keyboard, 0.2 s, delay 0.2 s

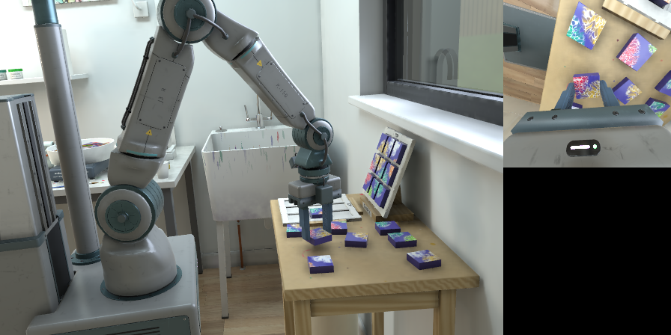R 117 393 920, 0 100 0, 89 0 46, 47. Camera 434, -2 25 97, 100 8 0

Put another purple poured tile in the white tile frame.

> d6 r5 w51 e5 x5
